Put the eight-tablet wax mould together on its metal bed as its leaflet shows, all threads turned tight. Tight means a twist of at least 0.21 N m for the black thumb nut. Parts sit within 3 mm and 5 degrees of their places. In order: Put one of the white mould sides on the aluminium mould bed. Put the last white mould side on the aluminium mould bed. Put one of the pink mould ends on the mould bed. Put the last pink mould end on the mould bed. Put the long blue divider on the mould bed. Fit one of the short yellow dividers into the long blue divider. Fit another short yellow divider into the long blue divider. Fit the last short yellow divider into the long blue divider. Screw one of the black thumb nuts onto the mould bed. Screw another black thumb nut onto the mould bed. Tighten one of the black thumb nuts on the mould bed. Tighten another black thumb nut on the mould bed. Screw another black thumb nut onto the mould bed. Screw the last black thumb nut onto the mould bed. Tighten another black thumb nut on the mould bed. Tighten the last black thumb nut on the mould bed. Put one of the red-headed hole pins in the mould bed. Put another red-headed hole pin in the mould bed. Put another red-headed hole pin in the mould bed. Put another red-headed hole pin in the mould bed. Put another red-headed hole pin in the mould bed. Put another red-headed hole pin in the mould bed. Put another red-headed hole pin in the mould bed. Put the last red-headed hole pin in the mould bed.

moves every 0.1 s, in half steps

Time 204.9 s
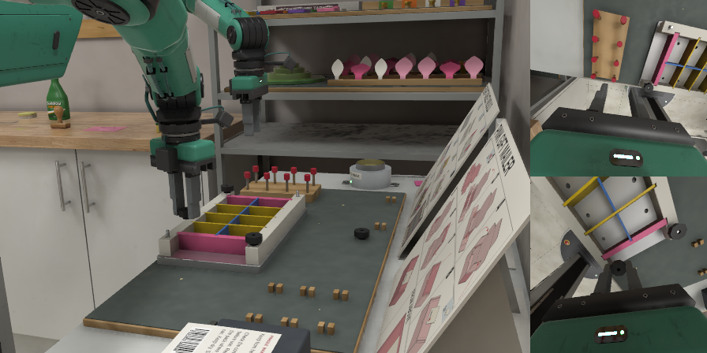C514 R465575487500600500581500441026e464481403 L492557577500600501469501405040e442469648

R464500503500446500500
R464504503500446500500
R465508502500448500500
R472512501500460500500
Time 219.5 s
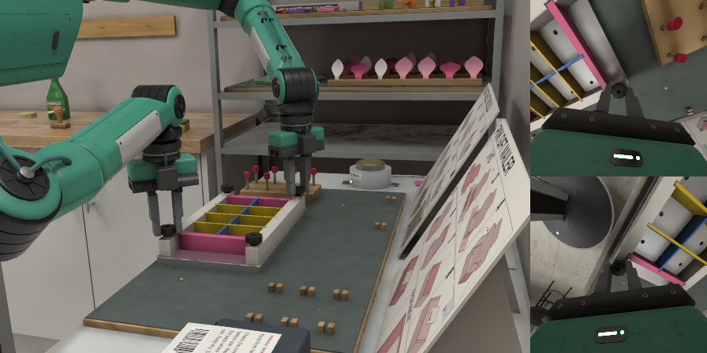C514 R456584488499600500593501536026e428541401 L515583543500600501582499557026e485479616

L495500497500502500500
hold
R501498503501498498511 L496500498500500500511
hold
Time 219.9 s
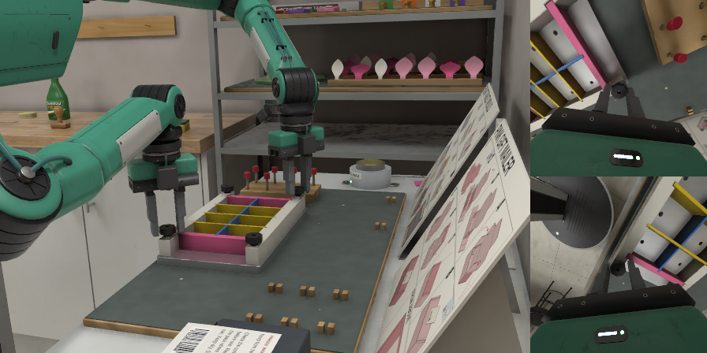C514 R457584488500600500593500536037e428541401 L515583543500600501582500557037e485479616

L496500498
hold
R496498498503492499500 L496498498500494500500
R496498498501456498500 L496498498500458500500
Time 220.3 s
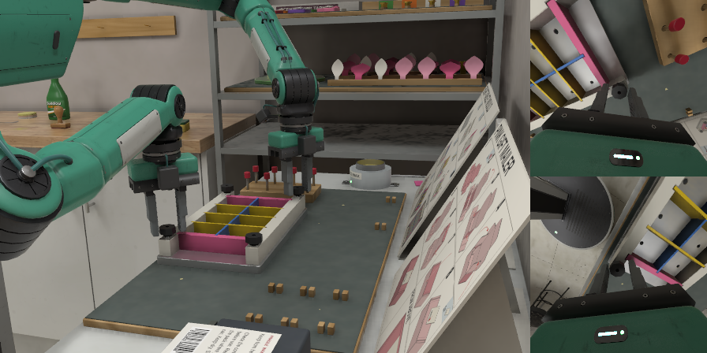C514 R457584489500600501590500543037e428541401 L515583543500600500579500562037e485479616

R498498499500418500500 L496498498500418500500
R498500499500400500500 L498498499500400500500
R498500499500396500500 L500498500500396500500e497510501
R496498498498396499500 L498498499500396500500
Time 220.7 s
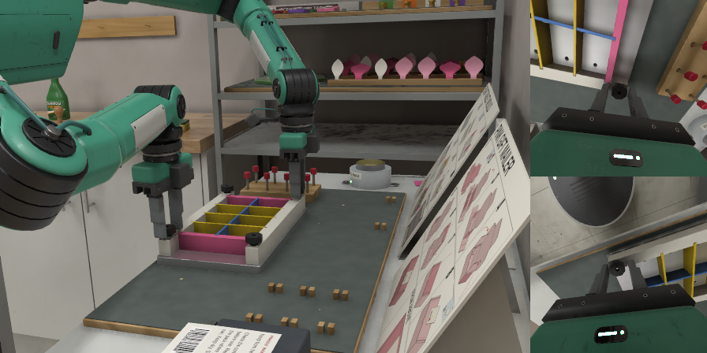C514 R457584489500600500537500593037e437532398 L515583543500600500516500599037e484481617

R496498498500396500500 L496496498500396500500
R496498498500396500500 L496498498501396498500e496510503
R496498498500396500500 L498498499501396498500
R496498498500396500500 L498498499500396500500e497510501
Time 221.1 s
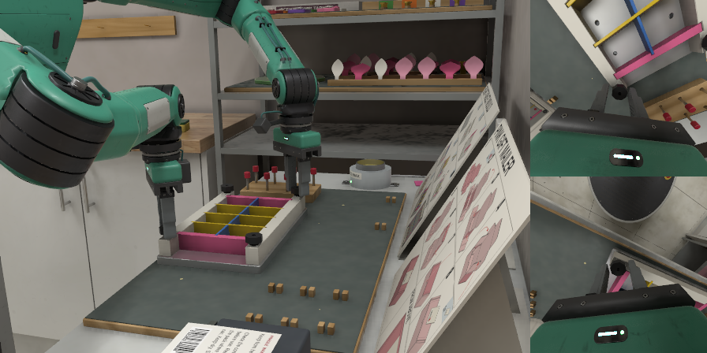C514 R457584488500600500460500592037e446521397 L515583543500600501441499581037e483484618

R498500499500398500500 L496498500500396500500
R498498499500398500500 L496498498500396500500
R496498498500396500500 L498498499500396500500e497510501
R496498498500396500500 L498498499500396500500
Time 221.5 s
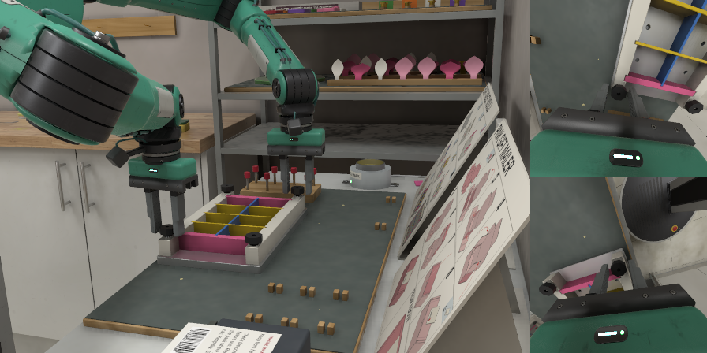C514 R457584489500600500407500537037e453510398 L515583543500600500401500516037e481486619

R498498499500396500500 L498498499500396500500e497508501
R498498499500396500500 L497498501500396500500
R496500498500398500500 L498496499501398498500
R496500498500398500500 L496498498500398500500e498510499
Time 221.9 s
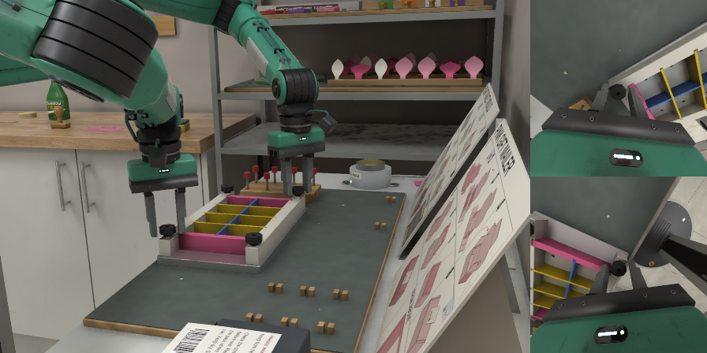C514 R457584489500600500408500461037e458500400 L515583543500600501419500442037e480488619

R496498498500396500500 L496498498500396500500
R498498499500396500500e522450519 L498498499500396500500
R498498499500396500500 L498498499500396500500
R498498499500396500500 L498498499500396500500
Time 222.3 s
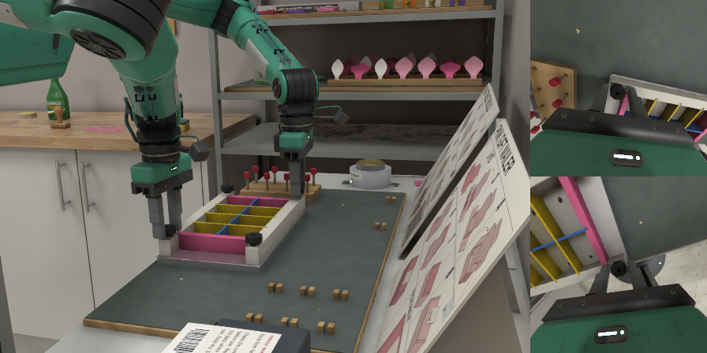C514 R457584489500600500463500407037e463490405 L515583543499600500484500401037e479490620

R496498498500396500500 L496498498500396500500e498508499
R496498498500398500500 L496498498501396498500
R496500498500398500500 L496498498501396498500
R498500499500396500500 L496498498500396500500
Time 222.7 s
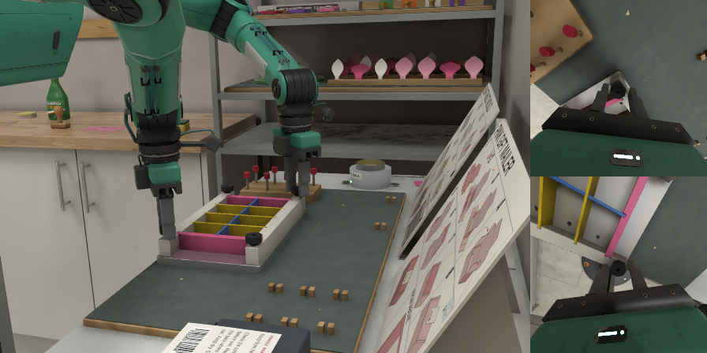C514 R457584489500600500539500408037e466481409 L515583543500600501559501419037e478493620

R498498499500396500500 L498498499498398499500e497508501
R499498497500396500500 L498498499498396499500
R496498498500404500500 L497496501500404500500
R496498498500440500500 L497498501500440500500
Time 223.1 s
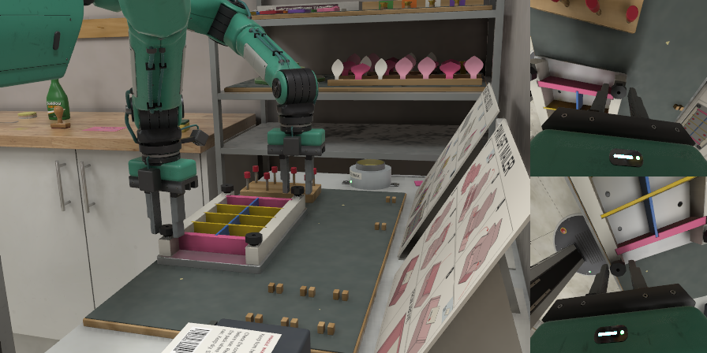C514 R457584489500600501590500457037e468473415 L515583543500600500597500478037e476495621

R496498498500478500500 L498498499500478500500
L497498496
hold
R498500499500502500463 L498498499501500498463
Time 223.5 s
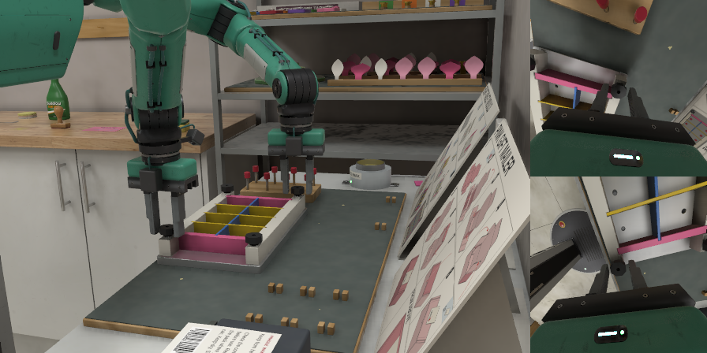C514 R457584488500600501592500461037e468472415 L515583543500600500598500482037e476495621

hold
hold
R498498499
R498498499500508500500 L498498499500508500500
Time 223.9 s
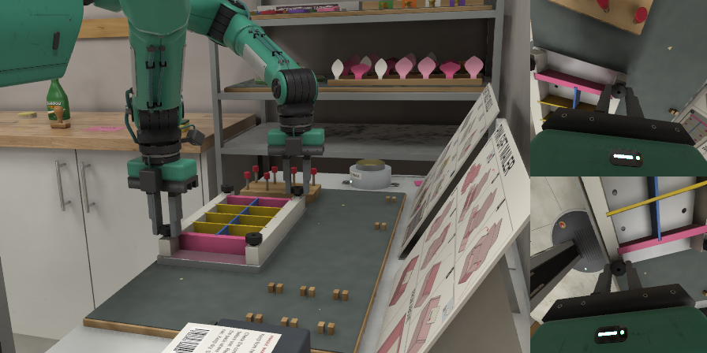C514 R457584488500600501591500459026e468472416 L515583543500600500598500481026e476495621

R498498499500546500500 L498498499500544500500
R498498499500588500500 L498498499500584500500e509488496
R498498499500606500500 L498498499500600500500
R500498500500610500500e490536476 L498498499500604500500
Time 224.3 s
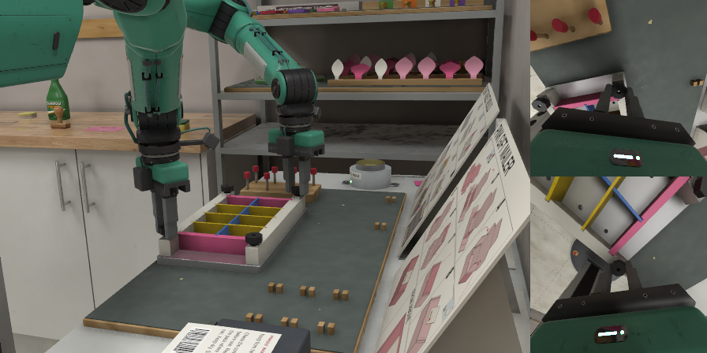C514 R457584489500600501549501413026e467478411 L515583543500600500570500428026e477493621

R500498500500610500500 L498498499500604500500
R500498500500610500500 L499498497500604500500
R501496498500612500500 L499498497500604500500e510488494
R501496498500610500500 L499496497500604500500
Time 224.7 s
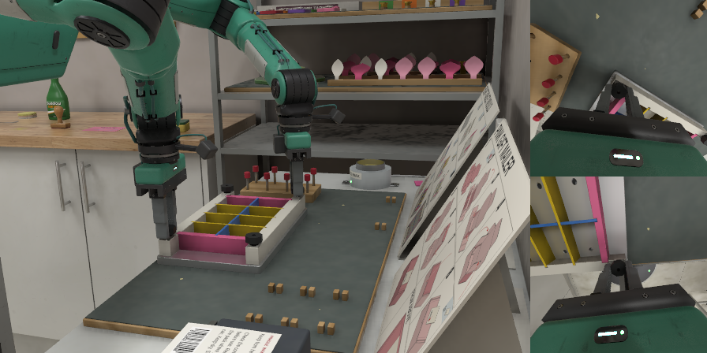C514 R457584489500600500468500405026e464487406 L514583544500600500499500400026e478491620

R501496498500610500500 L500496496500604500500
R501496498500612500500 L500496496500604500500
R501496498502612501500e481542481 L500496496500604500500e509490491
R498496499502610501500 L500496496500604500500
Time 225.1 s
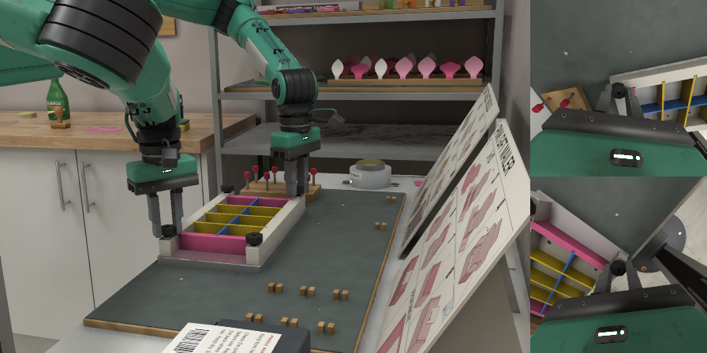C514 R457584489500600500408500461026e460497401 L515583544500600500429500430026e479489620

R498496499500610500500 L498496495500604500500
R498496499502610501500 L499496493501604498500e511488492
R498496499502610501500 L499496493501604498500
R498494499500610500500 L499496493500604500500
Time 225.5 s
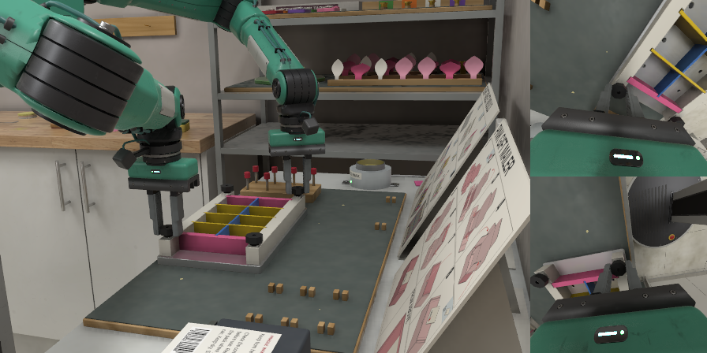C514 R457584489500600500409500542026e454508398 L515583544500600500400500501026e481486619

R498494499502610501500 L498496492500604500500
R497494501502612501500 L497496494500606500500e508490493
R496494500502612501500 L497496494500606500500
R497494501503610499500 L495496493500604500500
